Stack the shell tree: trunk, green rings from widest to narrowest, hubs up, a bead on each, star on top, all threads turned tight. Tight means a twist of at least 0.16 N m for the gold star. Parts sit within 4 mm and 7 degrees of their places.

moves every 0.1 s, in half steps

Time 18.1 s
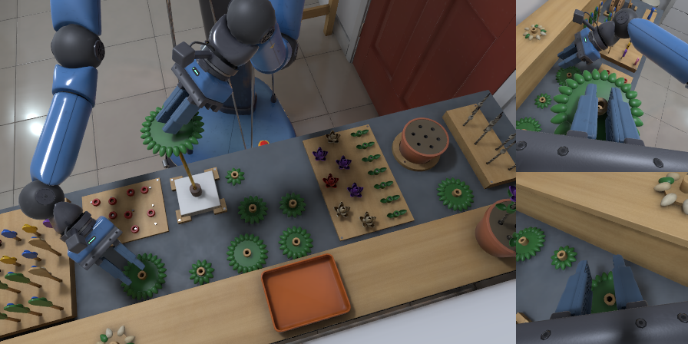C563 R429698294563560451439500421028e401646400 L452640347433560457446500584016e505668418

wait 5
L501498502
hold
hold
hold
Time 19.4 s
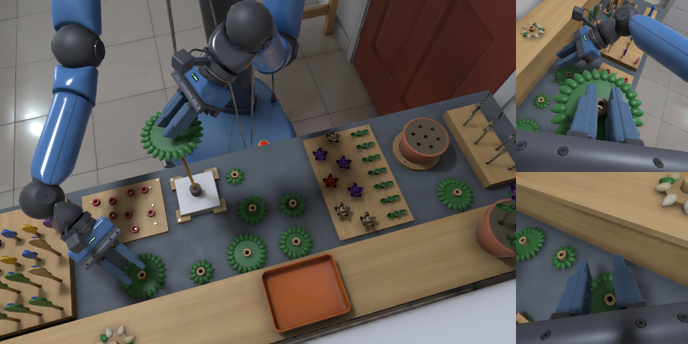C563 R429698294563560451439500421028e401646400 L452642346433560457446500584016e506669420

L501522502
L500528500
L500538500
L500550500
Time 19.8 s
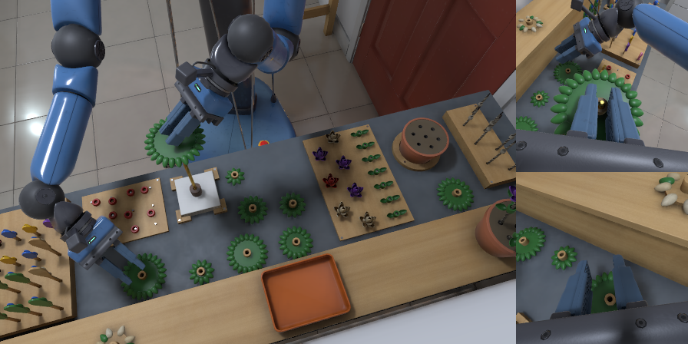C563 R429698294563560451439500421028e401646400 L452649346433560458447500585016e507671425

L501564502
L501576502
L501582502
L500582500
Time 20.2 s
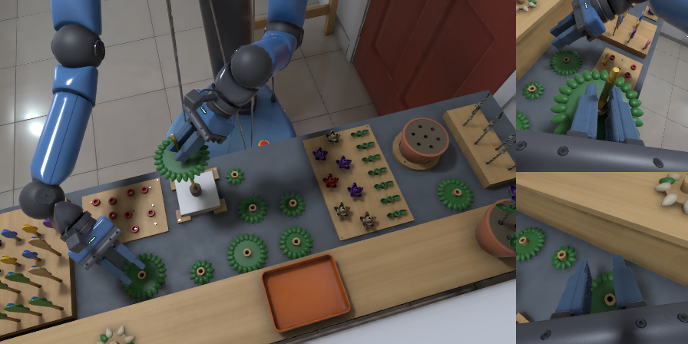C563 R429698294563560451439500421028e401646400 L452668346433560458447500585016e510673436

L500582500
L502582501
L502580501
L500580500
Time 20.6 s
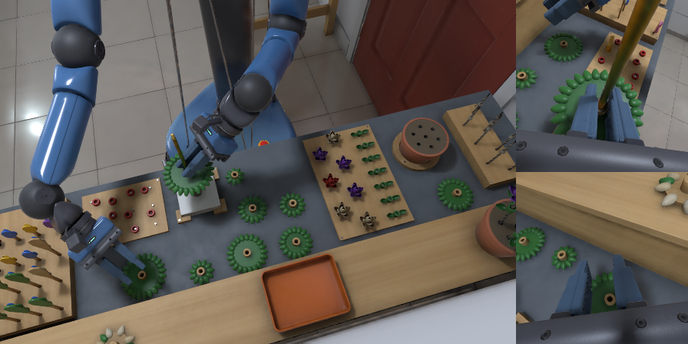C563 R429698294563560451439500421028e401646400 L452684346432560458447500585016e513675444

L501582502
L501578502
L501564502
L500546500
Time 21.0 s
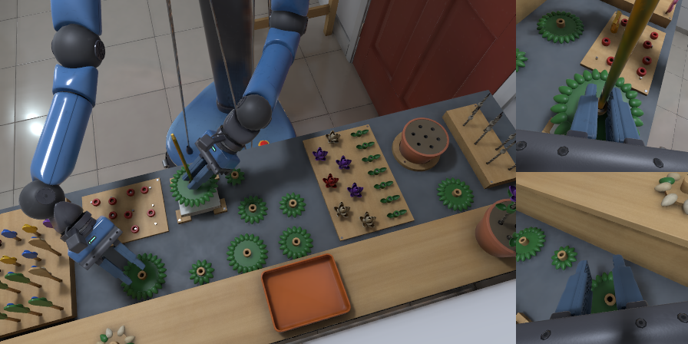C563 R429698294563560451439500421028e401646400 L452702346433560457446500584016e514675448

L500528500
L501514502500500500512
L501506502
hold
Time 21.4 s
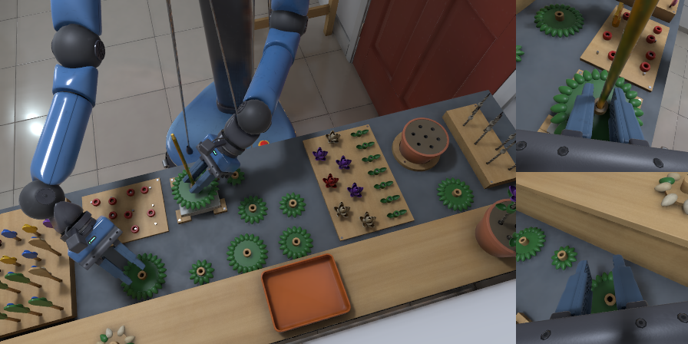C563 R429698294563560451439500421028e401646400 L452705346433560457447500584022e514675448

hold
hold
hold
L513496509
L527490519
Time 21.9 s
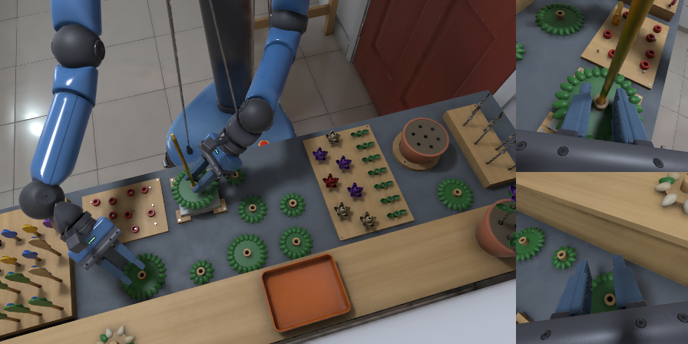C563 R429698294563560451439500421028e401646400 L454705348433560457446500584028e514675449

L531486534
L522482545500498500500
L479484548500496500500
L436486538500496500500
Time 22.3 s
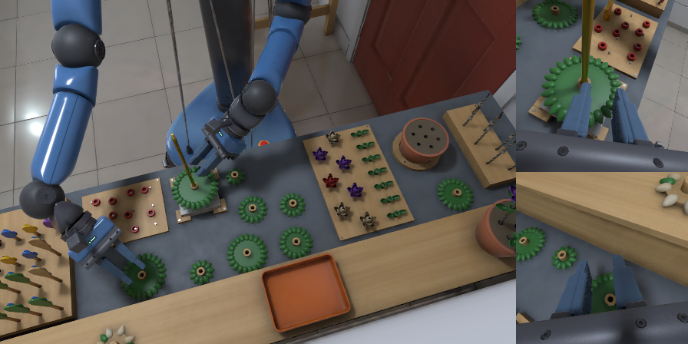C563 R429697294563560451439500421028e401646400 L454701357434560456445500583028e517675458

L414492518500496500500
L408498499500494500500
L411500481500494500500
L415502468501494502500
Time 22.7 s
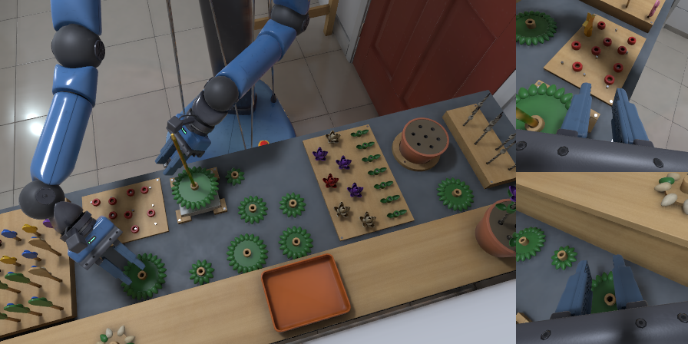C563 R429698294563560451439500421028e401646400 L434701356436561453441500581028e515675452

L421504453501494502500
L428506443500494500500
L434508436500494500500
L440510433500496500500
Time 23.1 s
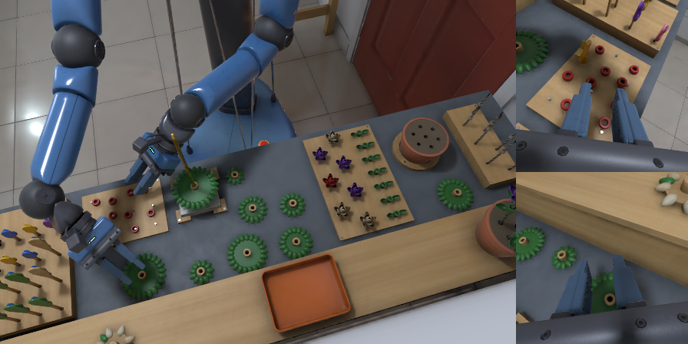C563 R429698294563560451439500421028e401646400 L417703343438560450438500578028e504673438

L451514436500496500500
L462520445500496500500
L477524465500496500500
L491522484
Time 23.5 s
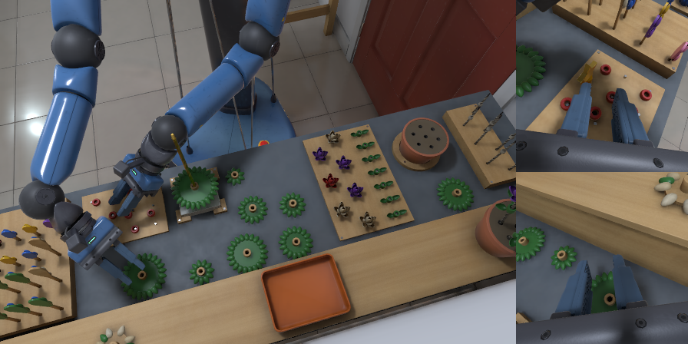C563 R429698294563560451439500421028e401646400 L410707333439560449436499577028e495669427

L500514494
hold
hold
hold
L501516502
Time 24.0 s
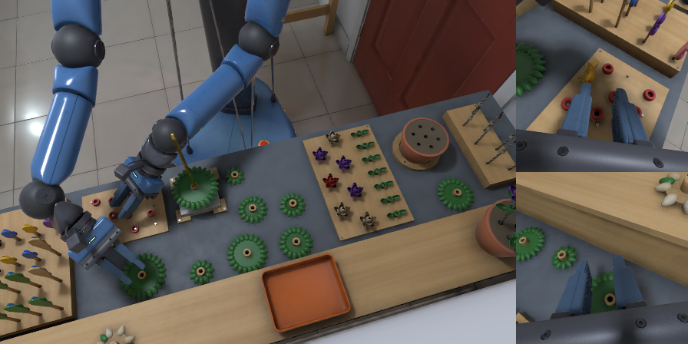C563 R429698294563560451439500421028e401646400 L410708333439560449435500576028e495669426

L501530502
L500534500
L500530500
L501524502
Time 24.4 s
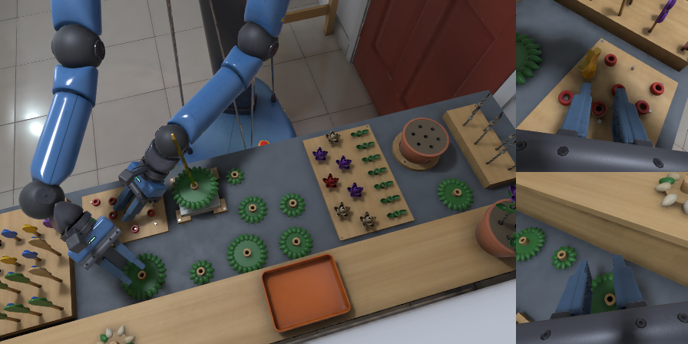C563 R429698294563560451439500421028e401646400 L410715333439560449436500576028e494668425

L501514502
L500506500
hold
L500500500
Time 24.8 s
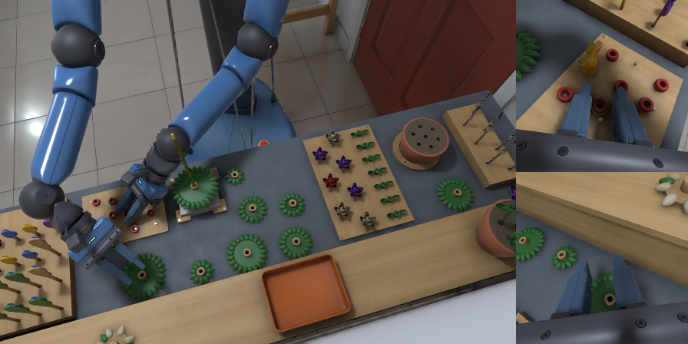C563 R429698294563560451439500421028e401646400 L410717333439560449435500576028e494668425

L501500502498500501472
hold
hold
hold
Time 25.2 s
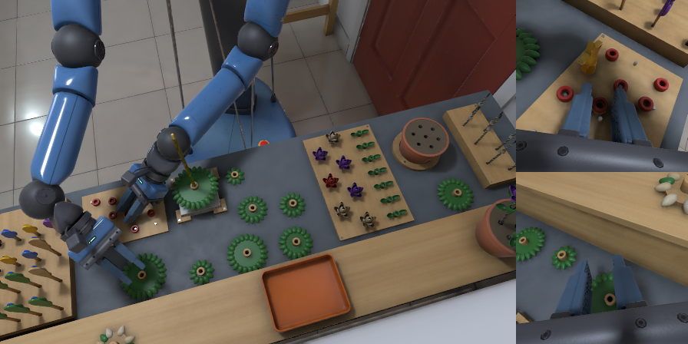C563 R429698294563560451439500421028e401646400 L410717333439560448435500576020e494668425

hold
hold
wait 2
R500500500500502500500 L500488500
R500502500500506500500 L500474500
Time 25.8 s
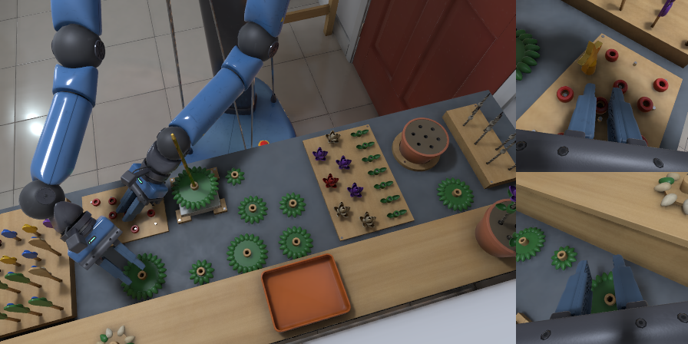C563 R429698294563560451439500421028e401646400 L410717333439560448436500576019e494669425

R498504501500510500500 L506454505
R498504501500514500500 L510438514
R499504502498516501500 L518424524
R499506502498518501500 L526416532
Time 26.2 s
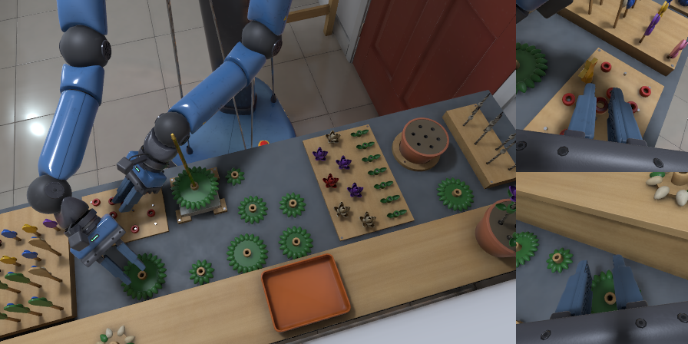C563 R429699294558560445431500428028e402651405 L412704336439560448435500576019e497670429

R496508501500520500500 L531412534
R496506501500520500500 L532414536
R496506501500518500500 L534416536
R498508501500518500500 L534414536
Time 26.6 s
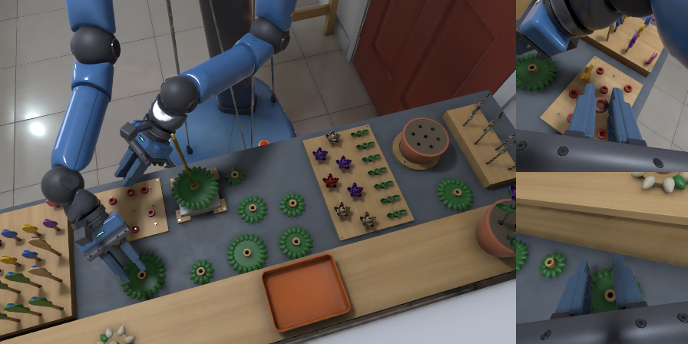C563 R428700294549560437421500439028e404656410 L420684344439560448435500576019e502672435

R498508501500518500500 L535412533
R496508501500518500500 L538414530
R496508501500520500500 L539414526502504499500
R497508503500520500500 L542414521502506499500
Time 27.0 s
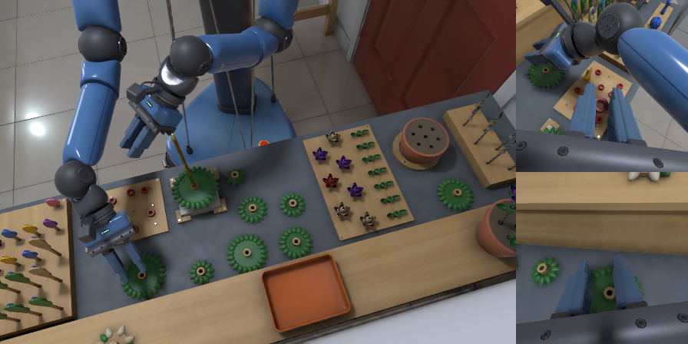C563 R427702294541560431414500449028e407659414 L427667350439560448436500577019e503673435

R497508503500518500500 L548416514500506500500
R496510501500518500500 L555420508500506500500
R496508501500518500500 L565428499500508500500
R497512503501518502500 L572438490499510498500
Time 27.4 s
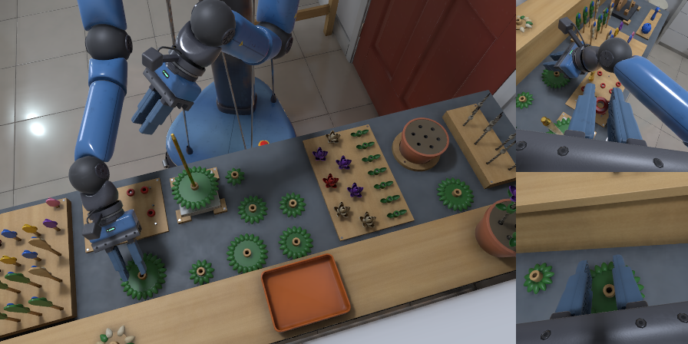C563 R426704295529560426407501464028e409661418 L441648353436560452440500580019e503671429

R498514501501516502500 L569454481499510498500
R498514499500514500500 L559472476500510500500
R498514501500512500500 L532490474500508500500
R499512502 L506504477
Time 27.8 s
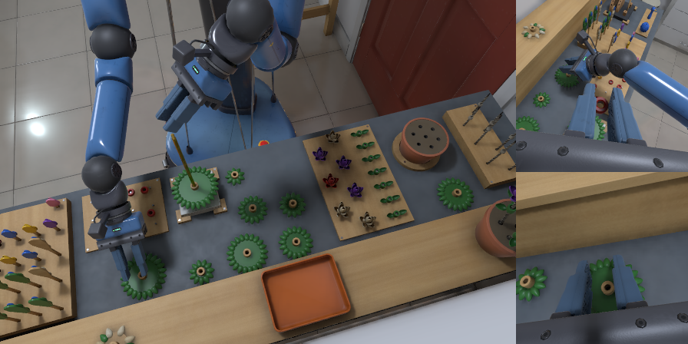C563 R426708295521560423403500474028e410662419 L453641348433560457446500584019e506669420

R499508502500502500500 L496506487
L497502497500500500500
R500498500
hold
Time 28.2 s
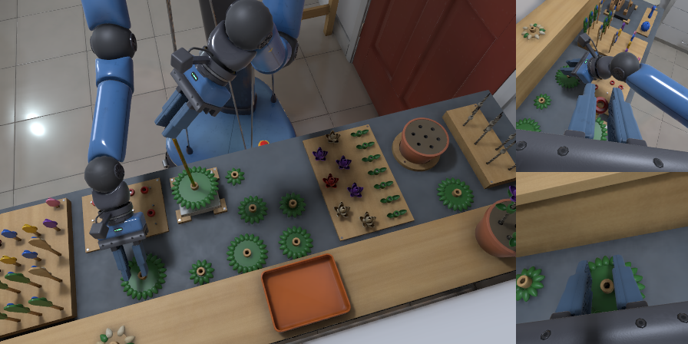C563 R426709295520560423403500475028e410662419 L452642346433560457446500584019e506669420

hold
hold
R500514500 L500506500
R501530502 L500512500
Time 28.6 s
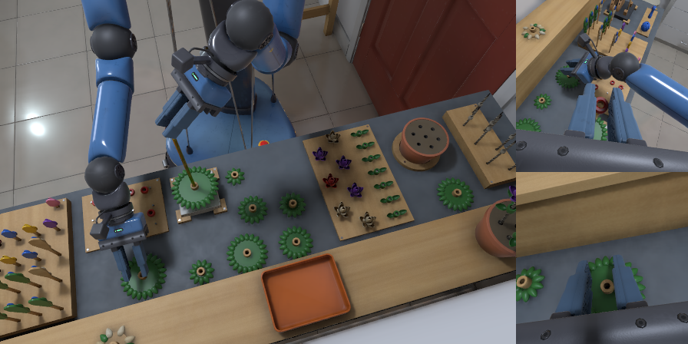C563 R426710295520560423403500475028e410662419 L452643346433560457446500584019e506669420

R501534502 L500516500
R500530500 L501520502
R500522500 L501524502
R500514500500502500472 L500530500
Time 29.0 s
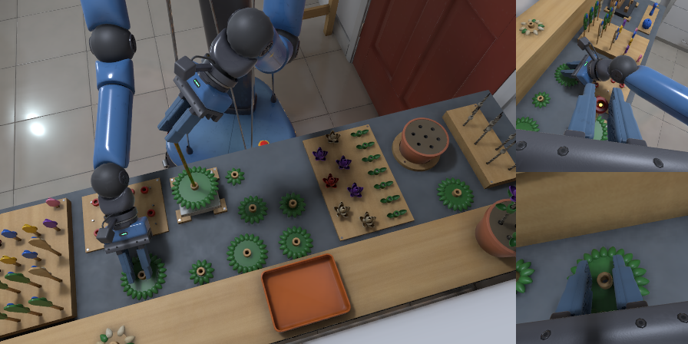C563 R426717295520560423403500475028e411661417 L452647346433560457446500584019e507670424

R500508500 L500542500
L500554500
L500570500
L500584500
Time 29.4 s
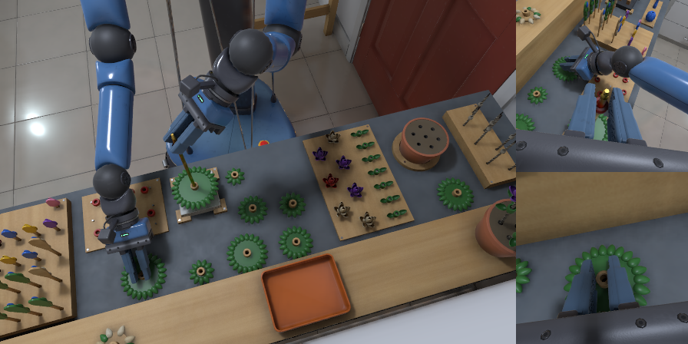C563 R426718295519560423403500476018e411661417 L452659346433560457446500584019e509673432

L500590500
L500590500
L500590500
L500588500
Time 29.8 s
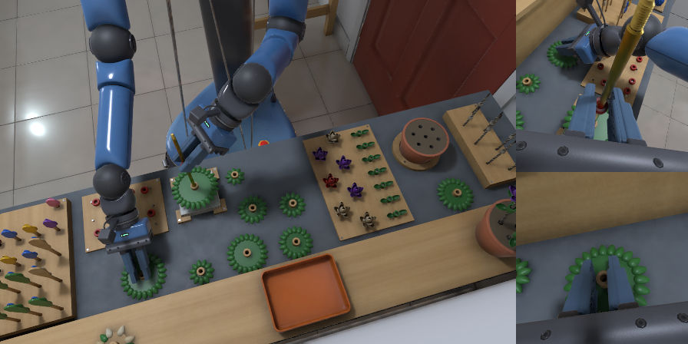C563 R426718295519560423403500476018e411661417 L452679346433560457446500584019e512675442

L501588502
L501586502
L501570502
L500552500
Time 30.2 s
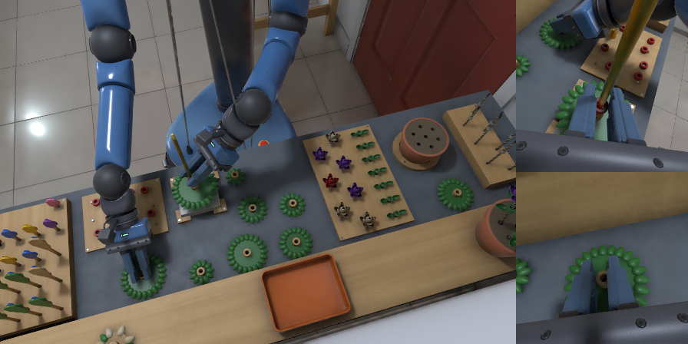C563 R426718295519560423403500476018e411661417 L452698346433560457446500584019e514675447

L502532499
L501516502500500500510
L500506500
hold
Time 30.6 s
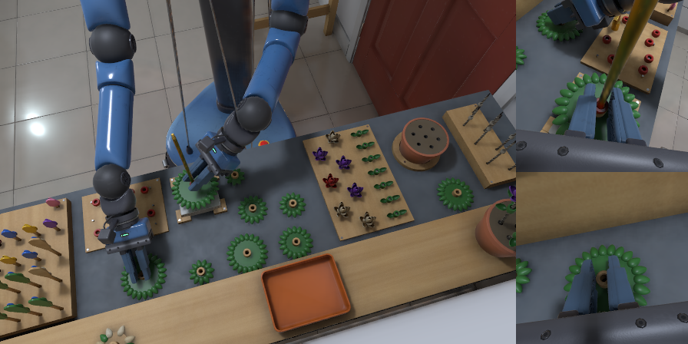C563 R426718295519560423403500476018e411661417 L452703346433560457446500584018e514675448

hold
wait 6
R501500502
hold
hold
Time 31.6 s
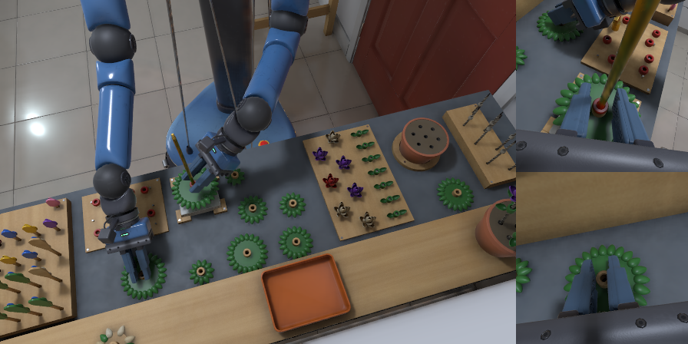C563 R426718295519560423403500476018e411661417 L452703346433560457446500584029e514675448

R501486502 L516496510
R501470502500498500500 L533492519
R504450507498496501500 L553488515
R509430514498492501500 L564488497
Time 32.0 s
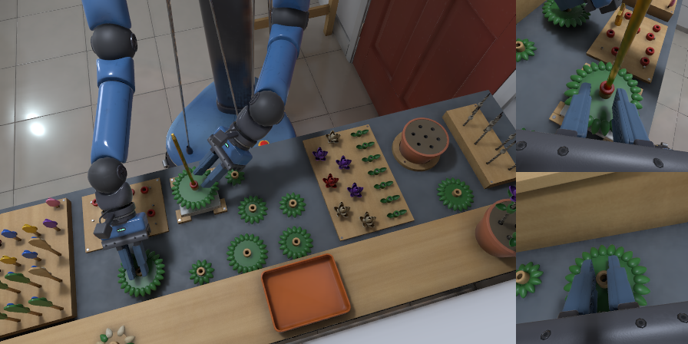C563 R426711296520560423403500474018e411662420 L459701349433560457446500584029e515675452

R514414525500488500500 L563496460
R516404533500486500500 L554502423
R519404536500486500500 L548506406
R522404539500486500500 L546508404
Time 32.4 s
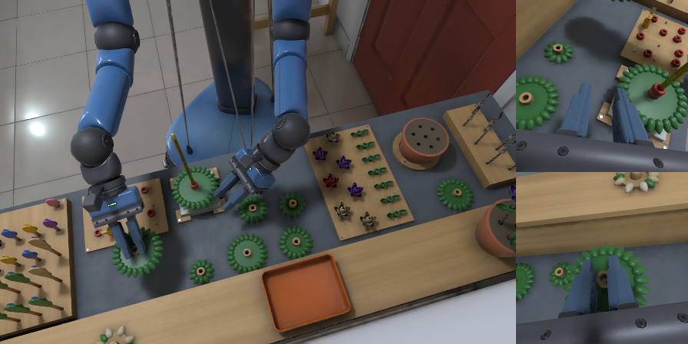C563 R430689304528560425407499464018e410666426 L473702332432560457447500585029e515674439

R524402543500484500500 L544506405
R522402545501484498500 L543506407500500500500
R523404547501486498500 L538514419
R523404547500486500500 L532522434
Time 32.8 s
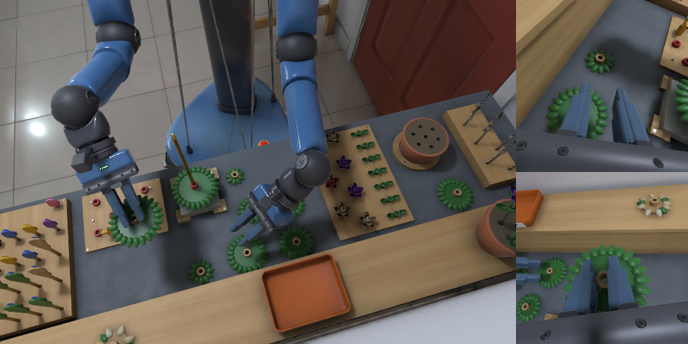C563 R435667314536560429411500454018e410666428 L482704312432560458447499585029e517669419

R526406551500484500500 L521526458
R527408554500484500500 L509524481
R529412560500486500500 L503514495
R531418568500484500500
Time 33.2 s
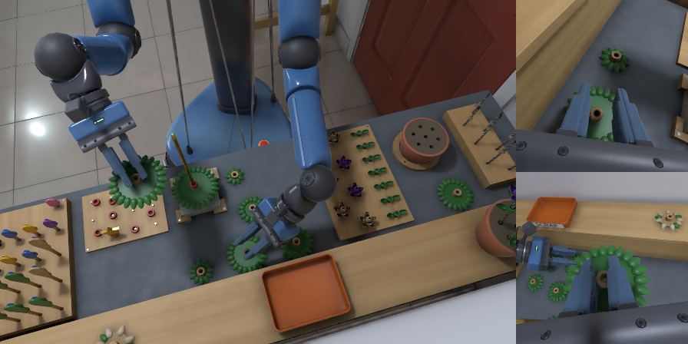C563 R441648327544560433417499445018e411666426 L484708308432560457447500585029e518666413

R536430577500482500500 L501500502
R542448583502480499500
R547472578502480499500
R548492563499482498500
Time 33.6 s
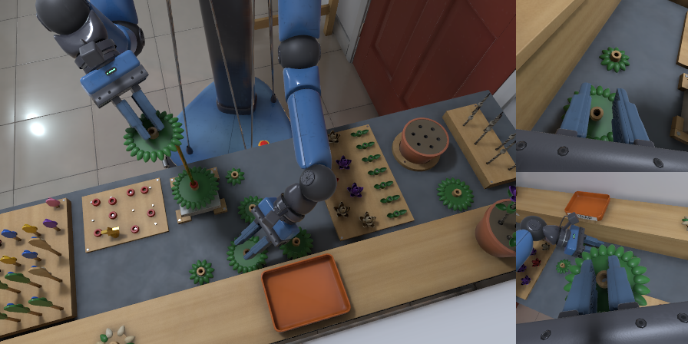C563 R450638344553560440425499434018e413666427 L484709308432560457447500585029e518666413

R542506533499486498500
R531512507500490500500
R518508497
hold
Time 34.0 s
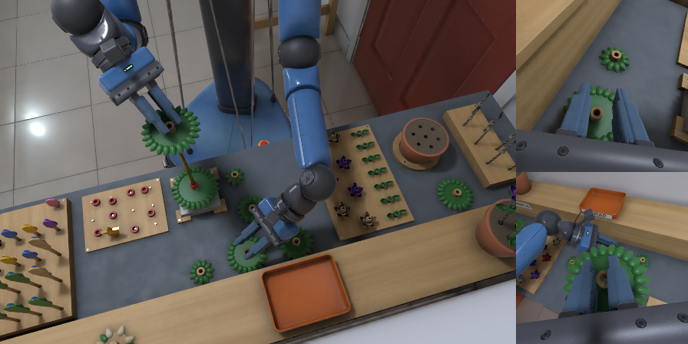C563 R456640346556560443429499429018e415667429 L484709308432560457447500585029e518666413

hold
hold
R498506501
R498512501
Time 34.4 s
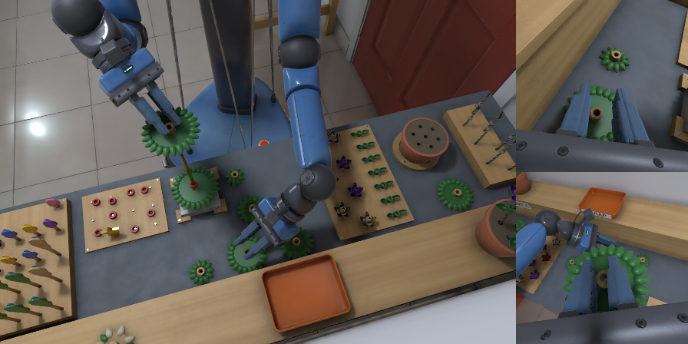C563 R456641346556560443429499429018e415667430 L484709308432560457447500585029e518666413

R498516501
R500518500
R500522500
R500528500
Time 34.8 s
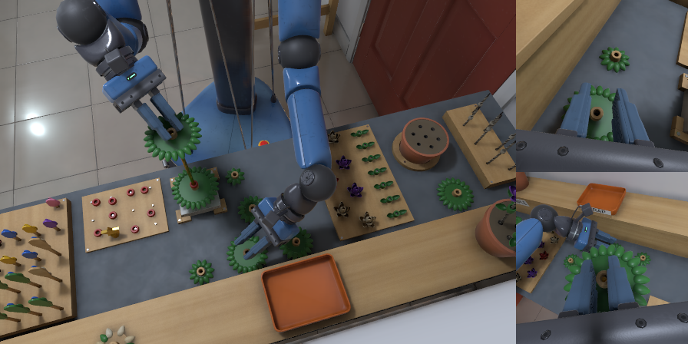C563 R456646346556560443429500429018e414668433 L484709308432560457447500585029e518666413

R500540500
R500552500
R499568502
R499580502
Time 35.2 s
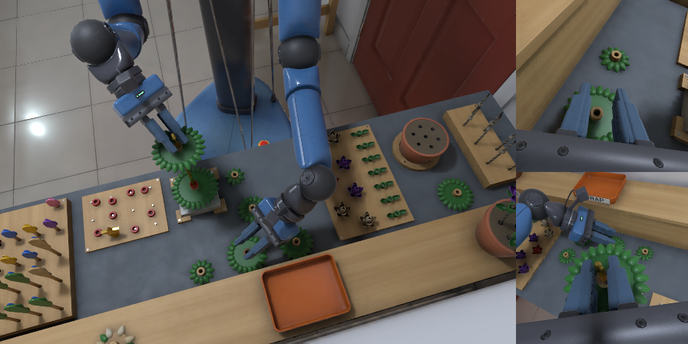C563 R456659346556560443429500429018e413671441 L484709308432560457447500585029e518666413

R500586500
R500586500
R498584501
R498584501
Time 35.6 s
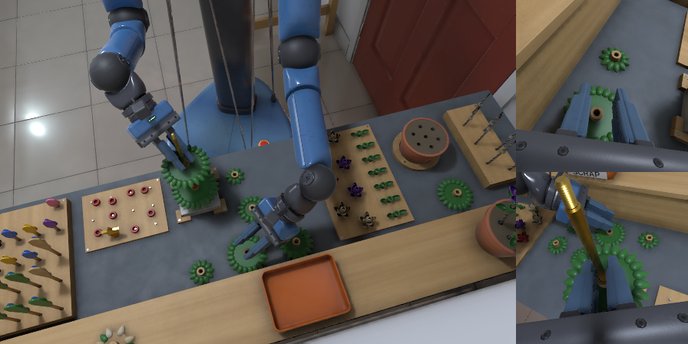C563 R456678346556560443429500429016e411674451 L484709308432560457447500585029e518666413

R500586500
R500582500
R499568502
R499550502
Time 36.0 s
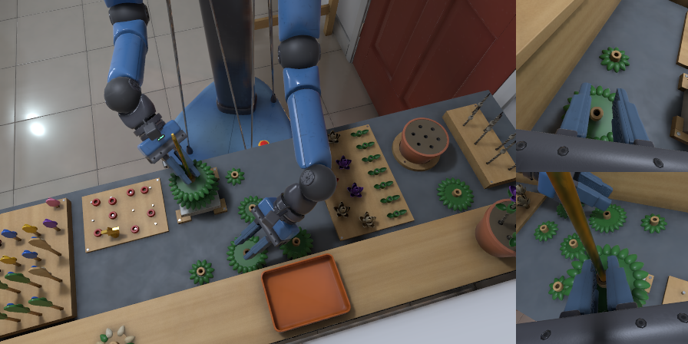C563 R456695346556560443429500429016e410675457 L484709308432560457447500585029e518666413

R500530500
R500514500502500499512
R500506500
hold
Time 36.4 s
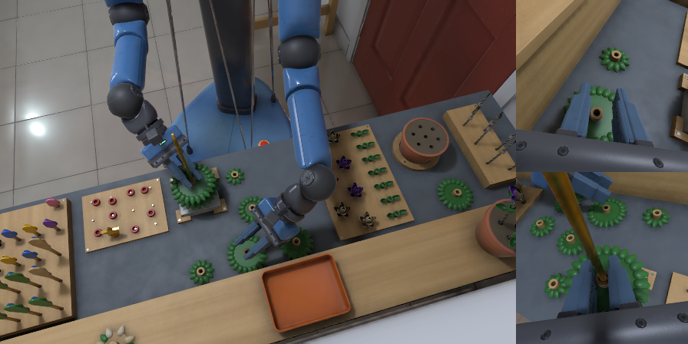C563 R456699346557560444429500429026e410675457 L484709308432560457447500585029e518666413

hold
hold
hold
R488494514
R471490528
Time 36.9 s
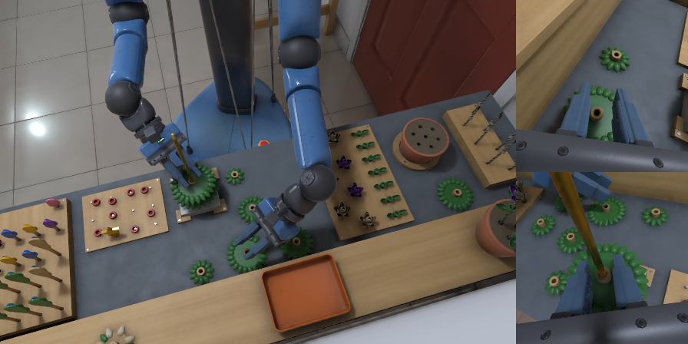C563 R454698348557560444429500429028e410675458 L484709308432560457447500585029e518666413

R451488532
R433486527500502500500
R417492502500504500500
R405500477
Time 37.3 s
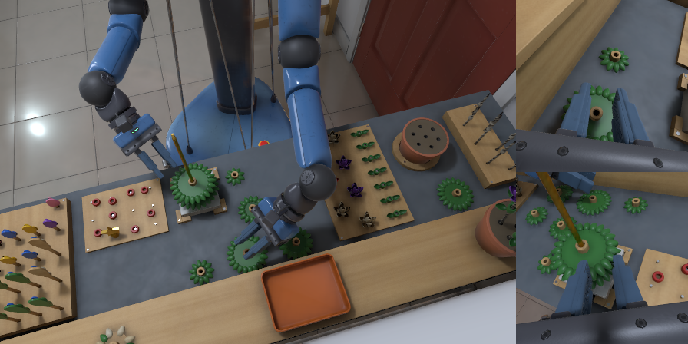C563 R438696351556560443428500431028e408675464 L484708308432560457447500585029e518666413

R399508464
R400518466
R400522474
R404526479499496502500
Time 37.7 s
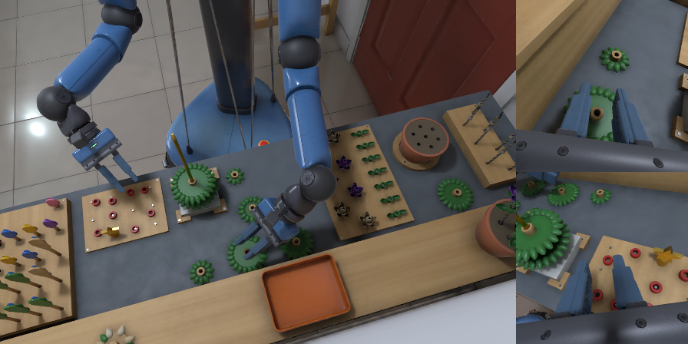C563 R415700344556560443429500430028e405674455 L484709308432560457447500585029e518666413

R416530484499494502500
R431534488500496500500
R458534492
R480528496
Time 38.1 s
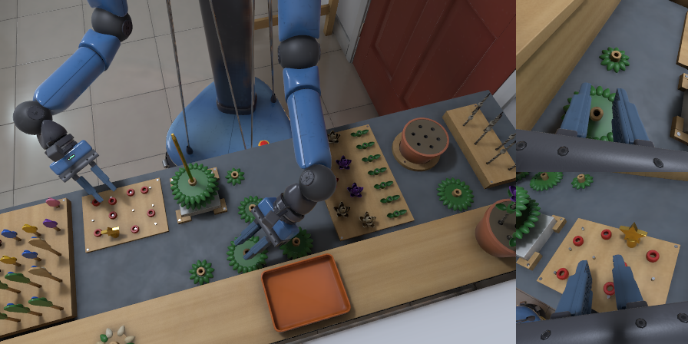C563 R403706342558560444431500428028e401673448 L484709308432560457447500585029e518666413

R493516498501500502500
hold
hold
hold
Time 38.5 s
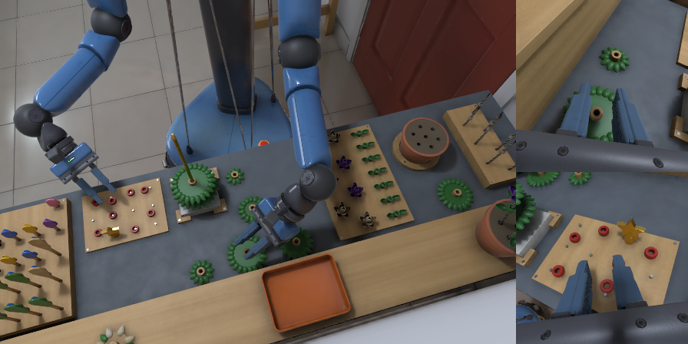C563 R402708342558560445431500428028e400673448 L484709308432560457447500585029e518666413

R501514502
R501530502
R501534502
R500530500
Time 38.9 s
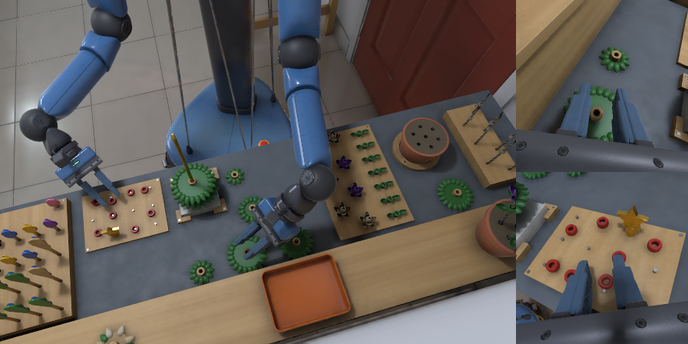C563 R402714342558560445431500428028e400673448 L484709308432560457447500585029e518666413

R500524500
R500516500
hold
R500500500
R500500500500500500472
hold
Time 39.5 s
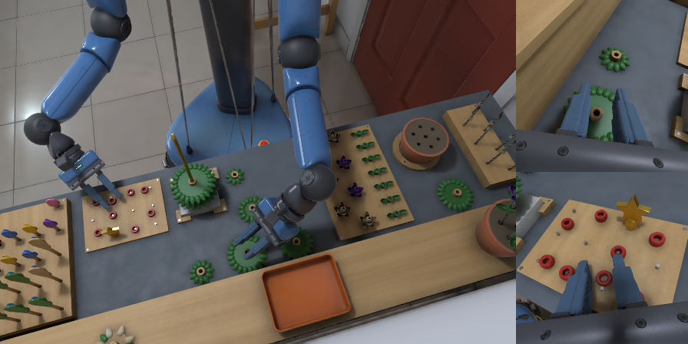C563 R402717342558560445431500428028e400673447 L484709308432560457447500585029e518666413

hold
hold
hold
hold
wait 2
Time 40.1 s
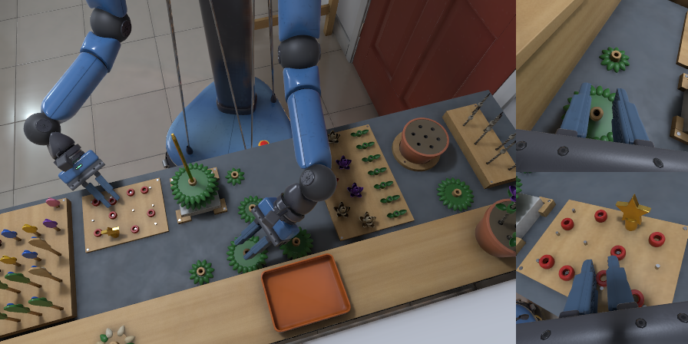C563 R402717342558560445431500428017e400673447 L484709308432560457447500585029e518666413

R501488502
R502474501
R507456502
R516440504
